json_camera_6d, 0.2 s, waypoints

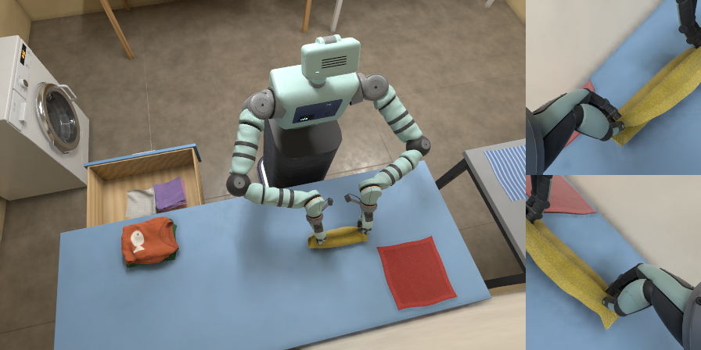R 233 256 1313, 6 41 91, 22 88 -41, 2, tips 14 33 103, 17 48 104, 4 49 104. L 409 222 1330, -7 44 90, -22 -88 41, 1, tips 14 -34 103, 18 -48 104, 3 -47 104. Base. Camera 2147, 0 -43 -90
{"right": {"position": [0.233, 0.256, 1.313], "rotation": [0.973, -0.227, 0.036, 0.221, 0.883, -0.414], "gripper": 0.002, "thumb": [0.014, 0.033, 0.103], "index": [0.017, 0.048, 0.104], "middle": [0.004, 0.049, 0.104]}, "left": {"position": [0.409, 0.222, 1.330], "rotation": [-0.973, 0.166, -0.158, -0.218, -0.884, 0.413], "gripper": 0.001, "thumb": [0.014, -0.034, 0.103], "index": [0.018, -0.048, 0.104], "middle": [0.003, -0.047, 0.104]}, "base": [0.000, 0.000, 0.000]}

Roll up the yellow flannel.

{"right": {"position": [0.232, 0.252, 1.313], "rotation": [0.973, -0.226, 0.035, 0.221, 0.891, -0.397], "gripper": 0.000, "thumb": [0.015, 0.046, 0.098], "index": [0.017, 0.040, 0.101], "middle": [0.004, 0.045, 0.102]}, "left": {"position": [0.408, 0.217, 1.330], "rotation": [-0.973, 0.167, -0.158, -0.217, -0.892, 0.397], "gripper": 0.000, "thumb": [0.014, -0.046, 0.098], "index": [0.017, -0.039, 0.101], "middle": [0.004, -0.044, 0.103]}, "base": [0.000, 0.000, 0.000]}
